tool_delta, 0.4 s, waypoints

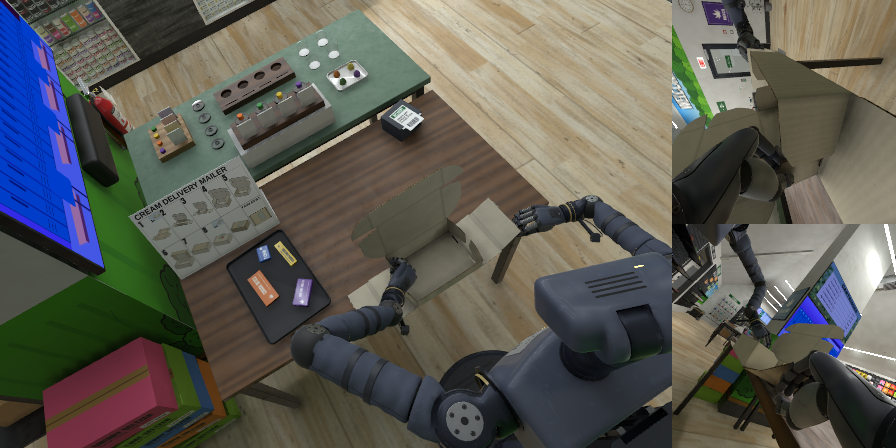R 352 1272 603, -76 64 -13, -63 -77 -11, 5, tips 16 40 121, 21 59 124, 4 61 124, -13 63 122, -28 66 110. L -51 1246 502, -39 60 70, -87 0 -49, 0, tips 15 -39 124, 21 -51 126, 4 -51 124, -13 -46 120, -28 -49 109. Base. Camera 2111, -17 86 48, 98 19 0

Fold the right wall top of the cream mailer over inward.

R501527493504511491511t499491503i500504502m500501501r500499500l501499500 L510502505500504500500t504470485i498519491m501508496r500498501l500500500 B500500500
